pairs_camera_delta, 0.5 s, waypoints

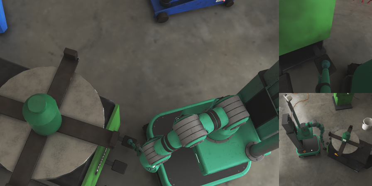R -61 294 2073, -41 -24 88, 68 -72 13, 40. Camera 2210, 10 -35 -93

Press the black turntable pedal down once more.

position x=+0 y=-1 z=+0 rotation rx=+0.4 ry=+0.0 rz=+0.2
